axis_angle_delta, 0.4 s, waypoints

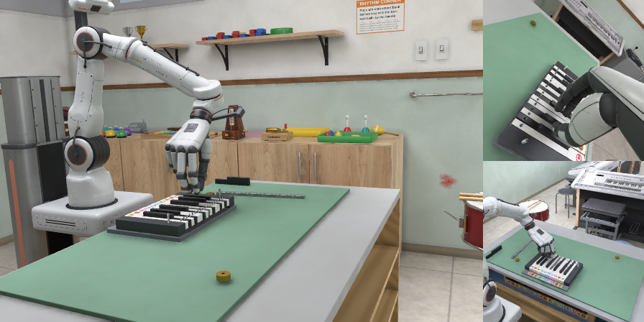R 510 -53 94, -1 -2 -100, 4 -100 2, 20, tips 21 44 176, 34 85 178, 9 85 177, -14 60 81, -31 58 74. Base. Camera 1200 -1174 387, -43 89 -17, 90 43 -4

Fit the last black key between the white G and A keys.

position: 0.0 0.3 0.5; rotation: -0.04 1.00 -0.05 0.3; gripper: 2.8; thumb: 0.0 -0.4 0.0; index: 0.0 0.8 0.0; middle: 0.0 0.8 0.1; ring: 0.0 -0.2 0.9; little: 0.0 -0.2 0.8
base: 0.0 0.0 0.0
